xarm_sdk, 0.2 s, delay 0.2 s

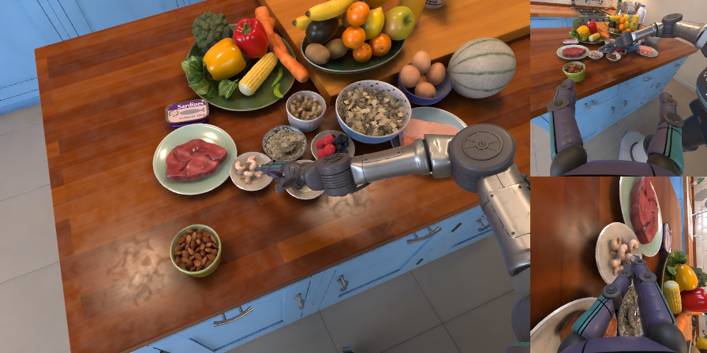R 471 -346 48, 81 -3 -59, 52 -41 75, 0, tips 0 11 96, 8 18 104, -8 17 104. L 308 108 244, 13 -95 -30, -99 -15 5, 83, tips 0 50 96, 8 -49 97, -8 -49 97. Camera 299 4 721, 23 -44 -87, -92 -39 -4
right.set_servo_cartesian([471.2, -346.1, 48.4, 128.2, -18.3, 73.7])
right.set_gripper_position(0)
right.move_thumb(0.0, 11.4, 96.1)
right.move_index(7.6, 17.8, 104.0)
right.move_middle(-7.6, 16.6, 104.0)
left.set_servo_cartesian([308.3, 108.2, 243.8, 170.8, -72.3, -72.6])
left.set_gripper_position(850)
left.move_thumb(0.0, 50.0, 96.0)
left.move_index(7.6, -49.4, 96.7)
left.move_middle(-7.6, -49.4, 96.7)

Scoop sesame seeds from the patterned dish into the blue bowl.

right.set_servo_cartesian([487.6, -353.3, 48.3, 120.2, -20.1, 73.1])
right.move_thumb(0.0, 41.7, 62.9)
right.move_index(7.6, -21.5, 88.1)
right.move_middle(-7.6, -22.1, 88.0)
left.set_servo_cartesian([308.1, 108.1, 243.8, 170.8, -72.3, -72.6])
